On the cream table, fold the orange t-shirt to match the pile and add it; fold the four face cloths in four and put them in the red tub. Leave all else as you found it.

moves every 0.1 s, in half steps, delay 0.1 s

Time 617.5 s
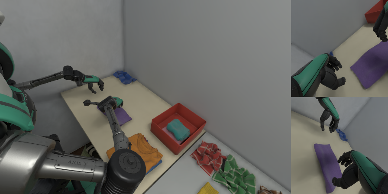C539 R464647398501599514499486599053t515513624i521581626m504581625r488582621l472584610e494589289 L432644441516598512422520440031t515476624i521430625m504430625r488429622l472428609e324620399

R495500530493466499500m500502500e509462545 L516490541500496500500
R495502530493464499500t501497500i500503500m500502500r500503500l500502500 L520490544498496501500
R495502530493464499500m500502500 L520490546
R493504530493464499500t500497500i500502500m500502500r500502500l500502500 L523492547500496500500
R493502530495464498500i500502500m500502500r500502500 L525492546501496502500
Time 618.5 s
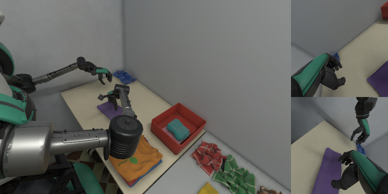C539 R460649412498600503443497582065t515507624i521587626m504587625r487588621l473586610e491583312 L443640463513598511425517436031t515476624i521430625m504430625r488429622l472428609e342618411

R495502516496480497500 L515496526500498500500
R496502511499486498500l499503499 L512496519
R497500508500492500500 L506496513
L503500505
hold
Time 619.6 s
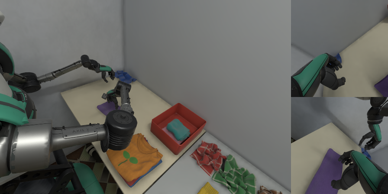C539 R459653415499600501433499574067t515506624i521588626m504588625r487589621l473587610e486587319 L445640468513599512426517435031t515476624i521430625m504430625r488429622l472428609e346617413

R495548507500496500500
R499542503
R498536501502498499500
R500532500502498499500
R498524501
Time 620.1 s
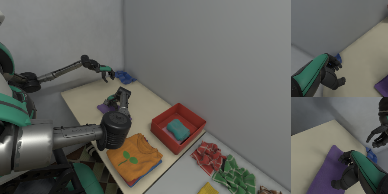C539 R458664417499600501431498572067t515506624i521588626m504588625r487589621l473587610e481592322 L445640468513599512426517435031t515476624i521430625m504430625r488429622l472428609e346617413

R500518500
R500510500
hold
hold
hold
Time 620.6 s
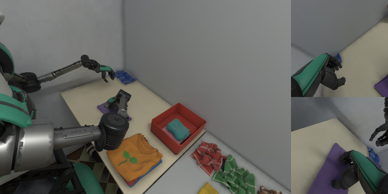C539 R458668417499600501430498572067t515506624i521588626m504588625r487589621l473587610e480593322 L445640468513599512426517435031t515476624i521430625m504430625r488429622l472428609e346617413

hold
R500504500
R500506500
R500508500
R500508500
R499508498i499500500
hold
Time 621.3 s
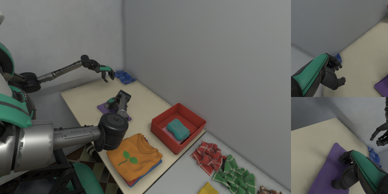C539 R458669417499600502430498572067t515506624i521588626m504588625r487589621l473587610e480594322 L445640468513598512426517435031t515476624i521430625m504430625r488429622l472428609e346617413

hold
R502508499
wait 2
Rt500502500i500498499m501498500r500497500l500501499
Rt500508500i500497500r500494500l500497499
Rt501516499i500493500m500496500
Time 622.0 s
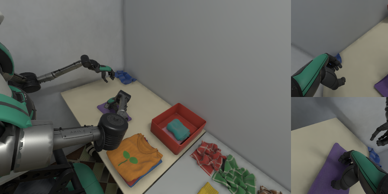C539 R458669417499600502430498572065t515506624i521587625m504587625r487586621l473586610e479594322 L445640468513598512426517435031t515476624i521430625m504430625r488429622l472428609e346617413

Rt501522499i500490501m500494500r500495500l499497499
Ri500490500m500494500r500496500l499498500
Rt501510499i500492499m500494500r500494500l500495500
Rm500495500r500493500l500494500
R501506497t500498500i500498500m500497500r500497500l500497500
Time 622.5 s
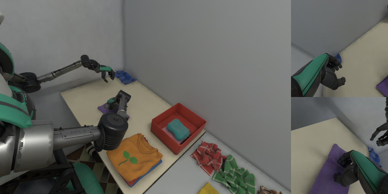C539 R458669417499600502430498572037t516526623i521576625m504579625r488577621l473579609e479594322 L445640468513598512426517435031t515476624i521430625m504430625r488429622l472428609e346617413

Rt500491501i500503500m500501500r500502500l500503500
Rt500487502i500505501m500503501r500506500l500505500
Rt500487501i500506500m500504500l500505500
Rt500488501m500504501
Rt500490500i500504500
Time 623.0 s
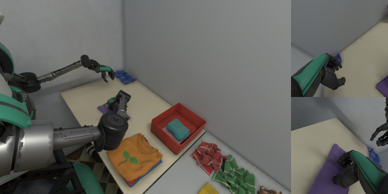C539 R458669417499600502430498572051t515515624i521581625m504581625r487582621l472584609e480594322 L445640468513598512426517435031t515476624i521430625m504430625r488429622l472428609e346617413

hold
R502508499t500499500i500499500m500498500r500498500l500498500
Rt500508500i500496500r500494500l500494500
Rt501516499i500493500m500497500
Rt501524497i500490499m500495499
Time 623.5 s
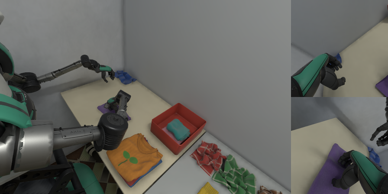C539 R458669417499600502430498572049t515515624i521579625m504580625r487577621l472579609e479594322 L445640468513598512426517435031t515476624i521430625m504430625r488429622l472428609e346617413

Rt501521496i500490499m500494499r500498500l500498500
R501508497t501513497i500491499m500494499r500496500l500495500
Rt500504500i500495500r500495500l500495500
Rt500497501i500498500m500498500r500497500l500497500
Rt499490502i500502500m500501501r500501500l500502500
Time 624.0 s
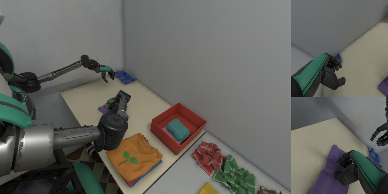C539 R458669417499600502430498572023t516533622i521570625m504573624r488572621l472574609e479594322 L445640468513598512426517435031t515476624i521430625m504430625r488429622l472428609e346617413

R503508496t499486503i500505501r500504500l500504500
Rt499486503m500502502
Rt500487502i500505501
Rt500488501i500504500m500502501
Rt501490500i501504500
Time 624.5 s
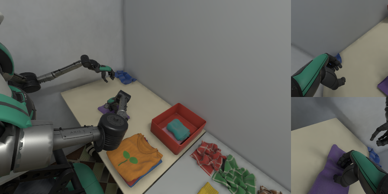C539 R458669417499600502430498572039t515520624i521574625m504575625r488575621l472577609e479594322 L445640468513598512426517435031t515476624i521430625m504430625r488429622l472428609e346617413

Rt501494501i501501501m500499501r500498500l500498500
Rt501504500i500498500m500499500r500495500l500495500
R501508497t501513498i500494499m500497499r500494500l500494500
Rt501521496i499491498m500495498
R502508499t502520496i500491499m500495499
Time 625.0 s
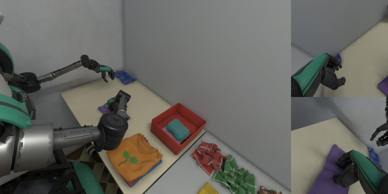C539 R458669417499600502430498572029t515527623i521571625m504572624r488570621l472572609e480594322 L445640468513598512426517435031t515476624i521430625m504430625r488429622l472428609e346617413

R502506499t501514497i500492499m500495500r500498500l501498500
Rt501509498i500493499m500495500r500497500l501497500
R503508496r500496500l500495500
Rt500502500i500496500m500497500r500496500l500495500
Rt500498501i500498500r500496500
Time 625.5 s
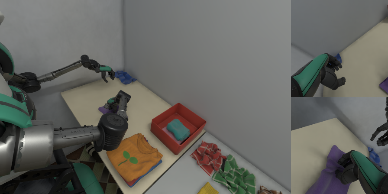C539 R458669417499600502430498572013t516538621i521565624m504567624r488566621l472567609e479594322 L445640468513598512426517435031t515476624i521430625m504430625r488429622l472428609e346617413

Rt500498501l500498500
Rt500497501i500499500r500497500l500498500
Rt500499501
Rt500506499i500495499m500497500
Rt501512496i500492498m500495499
Rt501512496i500492498m500495499r500499500l500499500
Rt501511496i500492498m500495499r500498500
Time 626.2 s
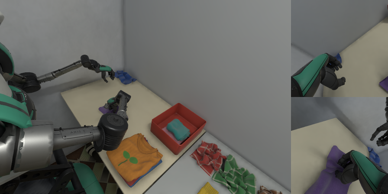C539 R458669417499600502430498572010t516538622i521563624m504564624r488562622l472563609e479594322 L445640468513598512426517435031t515476624i521430625m504430625r488429622l472428609e346617413

Rl500499500
Rl500499500
Rt501511496i499492498m500495499l500499500
Rr500499500
Rr500498500l500499500
Rt501512496i500492498
Ri500491498l500499500
Rm501495499
Rr500498500l500499500
Rt502513496m500494499
Ri499491497l500499500
Ri499490497m500494498r500498499
Rt502514495l500498500
Rr500497500
Rr500498500
hold
